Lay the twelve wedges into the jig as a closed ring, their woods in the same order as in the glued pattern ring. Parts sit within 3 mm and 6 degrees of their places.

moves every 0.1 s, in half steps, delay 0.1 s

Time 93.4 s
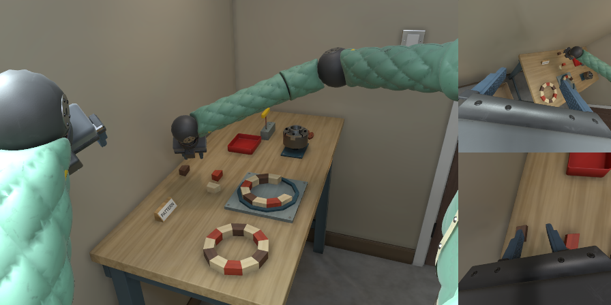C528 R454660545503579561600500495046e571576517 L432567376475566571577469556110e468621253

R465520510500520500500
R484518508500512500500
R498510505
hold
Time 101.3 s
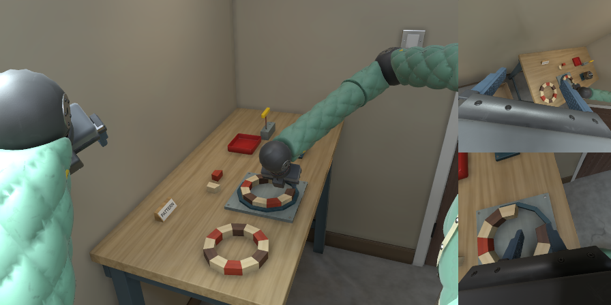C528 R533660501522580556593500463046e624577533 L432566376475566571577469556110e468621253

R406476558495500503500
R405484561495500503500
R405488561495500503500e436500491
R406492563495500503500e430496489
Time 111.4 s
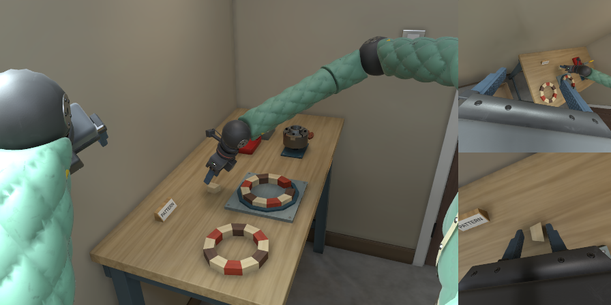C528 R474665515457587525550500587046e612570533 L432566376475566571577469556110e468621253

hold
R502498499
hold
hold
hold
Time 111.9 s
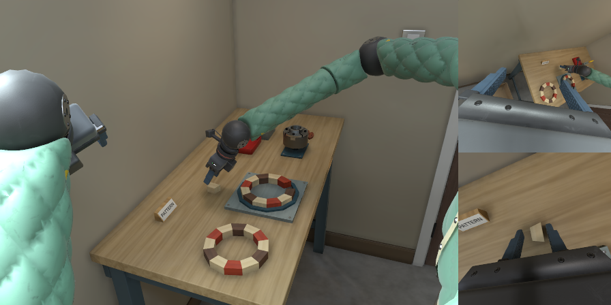C528 R474665515457587525550500587046e612570533 L432566376475566571577469556110e468621253

R504516500e482508495
R506534499500502500500e481516493
R505536497e481518493
R504528498500500500460
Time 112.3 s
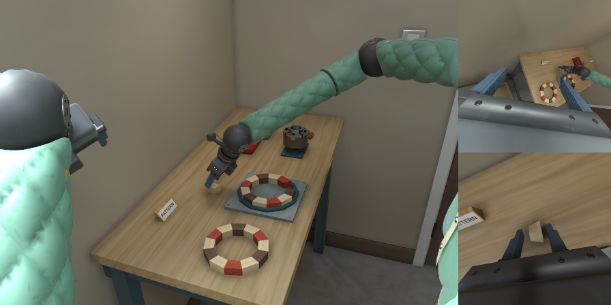C528 R475671515457587525550500586046e611572532 L432567376475566571577469556110e468621253

R502514499500500500460
R501506497500500500460
R501498497500500500473
hold
hold
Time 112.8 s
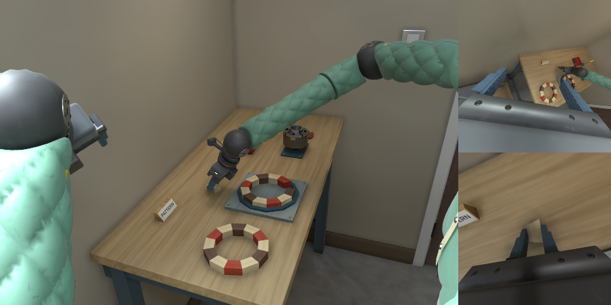C528 R475673515457587525550500586027e611573532 L432566376475566571577469556110e468621253

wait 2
R502488499
R505474497500502500500
R522454496501508502500
R547444495500518500500
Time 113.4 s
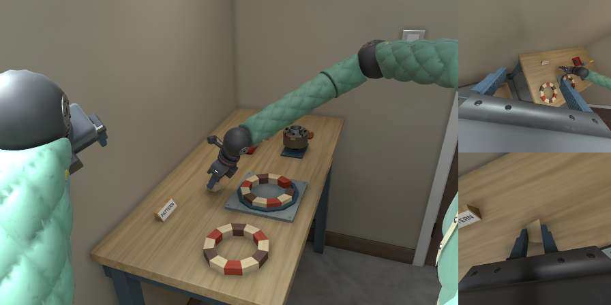C528 R476669515457587526552500585027e613572533 L432567376475566571577469556110e468621253

R576440492500528500500e545480510
R596448487500536500500e553486508
R607456487500540500500e559488507
R607464487500542500500e553494504
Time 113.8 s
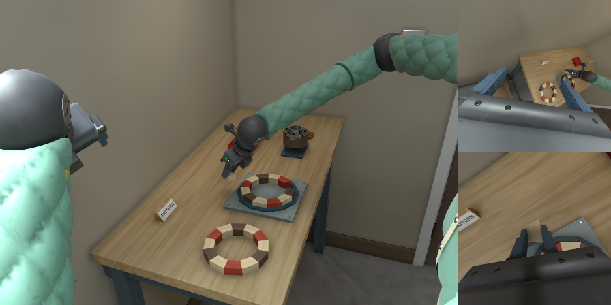C528 R494658513464586535570500571027e626568535 L432566376475566571577469556110e468621253

R609470488500542500500e552494502
R610476485499542498500e549494501
R608484486499542498500
R610488485499544498500
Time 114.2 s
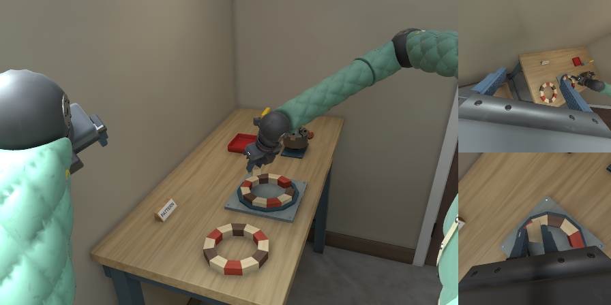C528 R516653510476587544588501547027e640566535 L432566376475566571577469556110e468621253

R608500486502542499500
R608512484502542499500
R591530486499534498500e527508496
R570542489499526498500
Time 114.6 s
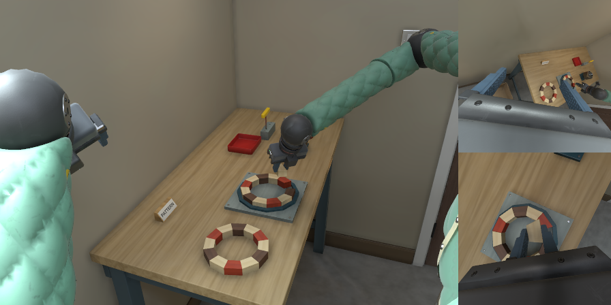C528 R537656507489587549598500521027e650567534 L432566376475566571577469556110e468621253

R541540494500516500500
R518530496
R505514497500502500500
hold
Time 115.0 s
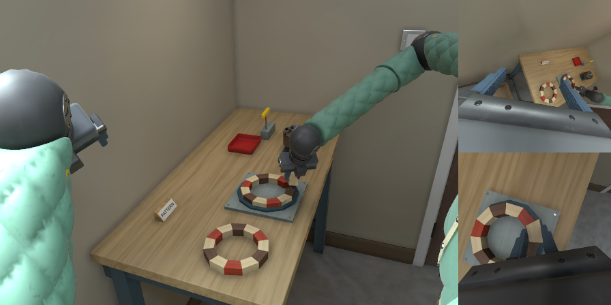C528 R543662507493587549599500514027e651569534 L432566376475566571577469556110e468621253

hold
R501496497
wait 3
R498496496
hold
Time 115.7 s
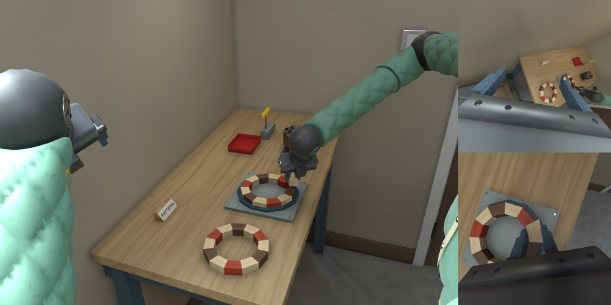C528 R543662507493587549599500514027e651569534 L432566376475566571577469556110e468621253

hold
hold
R501508497
R501518497
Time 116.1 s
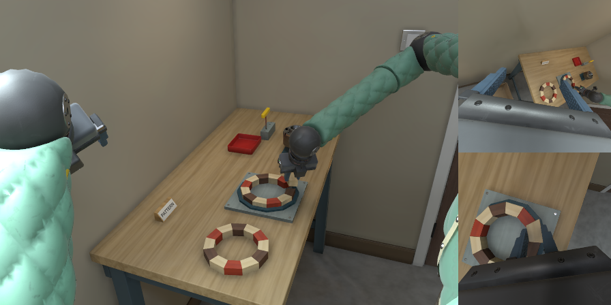C528 R542663507493587549599500514027e651569534 L432566376475566571577469556110e468621253

R496520497
R492512497
R491506495
R493504495
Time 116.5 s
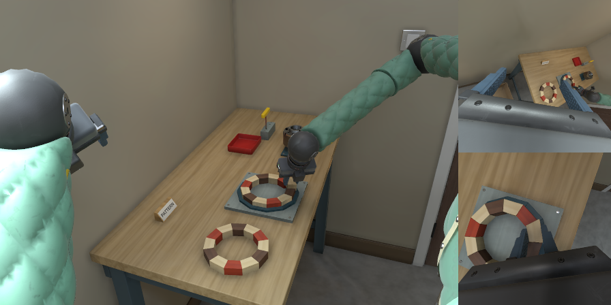C528 R541667506493587549599500514027e649571533 L432566376475566571577469556110e468621253

R496506497
R501510497
R504512498
R504508498500500500519
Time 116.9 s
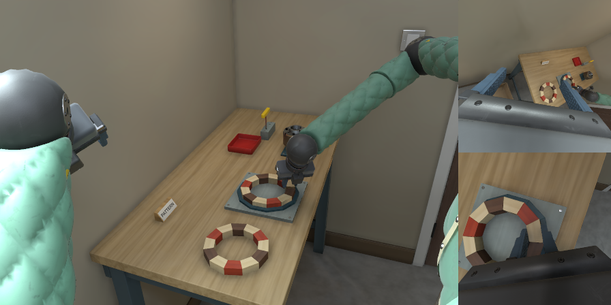C528 R541669506493587549599500514027e648572533 L432566376475566571577469556110e468621253

R502504499
hold
hold
hold
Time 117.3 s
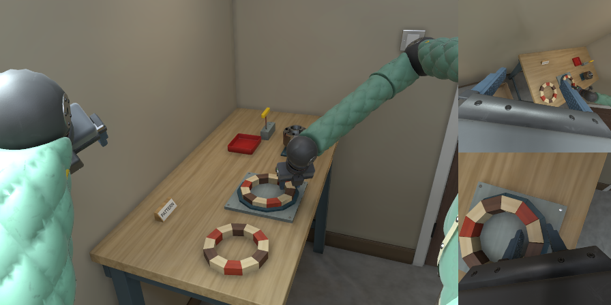C528 R541670506493587549599500514046e648573533 L432566376475566571577469556110e468621253

hold
R501486497
R502472495e493488503
R505452487
R509436473
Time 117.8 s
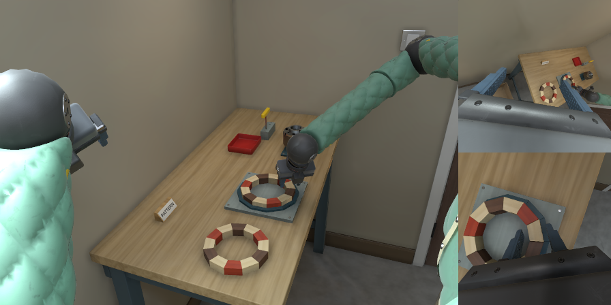C528 R541663505493587549599500514046e648570534 L432566376475566571577469556110e468621253

R515424453
R521422437
R523422427
R525426428e479486503
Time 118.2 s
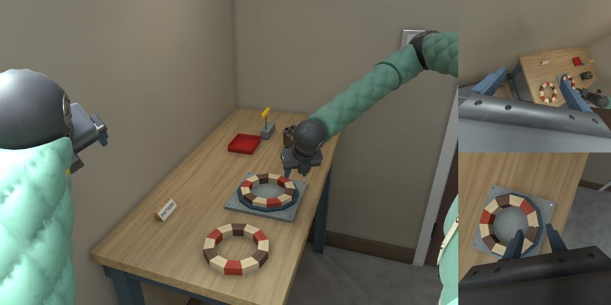C528 R545650494492587549599501514046e650568534 L432566376475566571577469556110e468621253

R521430437
R516432450
R510448471
R505464487
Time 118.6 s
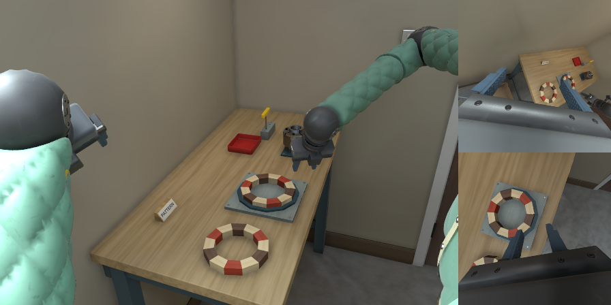C528 R548636484493587549599500514046e648565535 L432566376475566571577469556110e468621253

R502482495
hold
R502498499
hold
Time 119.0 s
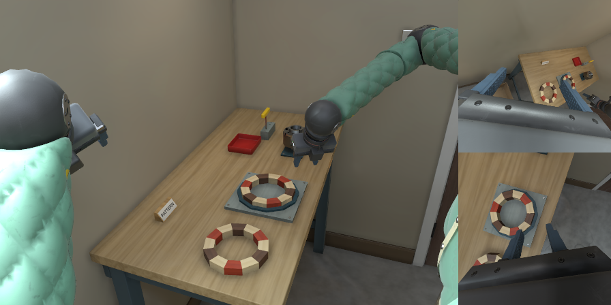C528 R548635483493587549599500514046e648564535 L432566376475566571577469556110e468621253

hold
hold
hold
hold
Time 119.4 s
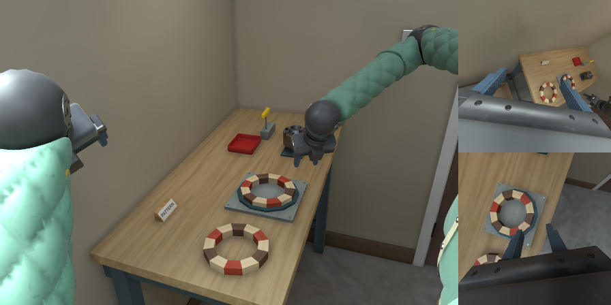C528 R548635483493587549599500514046e648564535 L432566376475566571577469556110e468621253

hold
hold
hold
hold
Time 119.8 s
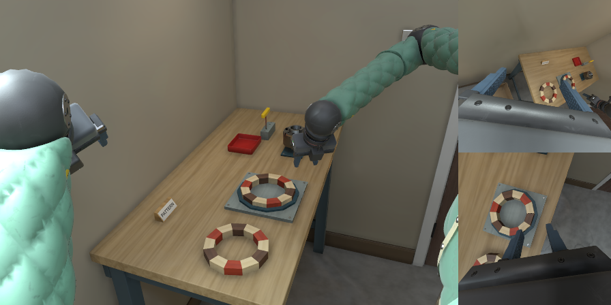C528 R548635483493587549599500514046e648564535 L432566376475566571577469556110e468621253

done
